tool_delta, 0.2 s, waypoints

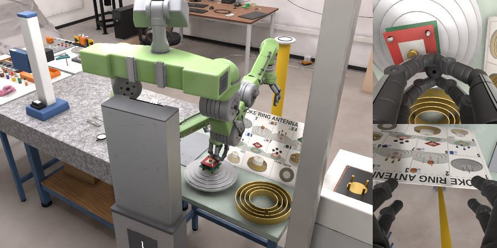R 354 795 1579, 0 100 0, -88 0 47, 100, tips 18 -58 146, 18 58 147, -18 58 147, -18 -58 147. L 129 1014 1421, 0 100 0, 71 0 71, 0, tips 19 3 144, 18 -4 146, -18 -3 145, -18 5 146. Base. Camera 1139, -1 50 86, 100 2 0

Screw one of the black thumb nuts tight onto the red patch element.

R500500500500500500501t500500501i500500500m500500500r500500500 L500500501500500560500t500486492i500525485m500522487r500474484 B500500500
